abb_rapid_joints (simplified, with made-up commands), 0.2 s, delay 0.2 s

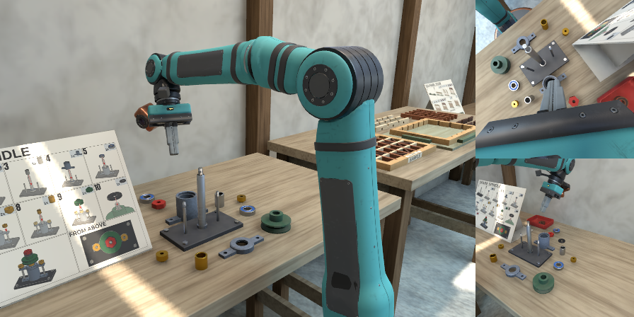R joints -10 4 92 12 109 27, 590 140 196, -45 13 -88, 27 96 0, 0. Base. Camera -325 541 489, 80 -52 -31, -55 -84 0
MoveAbsJ [-10.1,4.2,92.1,12.3,108.6,26.9], v10, fine, tool0;
g_MoveTo 0.0;
Set_base [0.0,0.0,0.0];

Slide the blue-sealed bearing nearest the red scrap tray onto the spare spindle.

MoveAbsJ [-10.1,4.2,92.1,12.3,108.7,27.0], v10, fine, tool0;
g_MoveTo 55.1;
Set_base [-0.1,0.1,0.0];
